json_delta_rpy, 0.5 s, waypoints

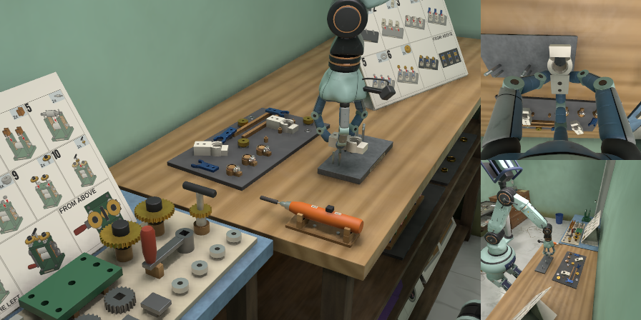R 394 117 80, 1 -1 -100, 48 88 0, 29, tips 0 -24 146, 18 10 146, -20 11 146. Base. Camera -14 1125 584, 48 -75 -46, -85 -53 -2

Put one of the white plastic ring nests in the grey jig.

{"arm": {"position": {"x": 2.0, "y": -2.1, "z": -5.3}, "rotation": {"roll": -0.4, "pitch": -0.2, "yaw": 0.0}, "grip": 0.10, "thumb": {"thumb_x": 0.0, "thumb_y": 8.2, "thumb_z": -3.1}, "index": {"index_x": -8.0, "index_y": -7.0, "index_z": -4.0}, "middle": {"middle_x": 8.7, "middle_y": -5.9, "middle_z": -3.6}}, "base": {"forward": 0.0, "left": 0.1, "turn_left": 0.0}}
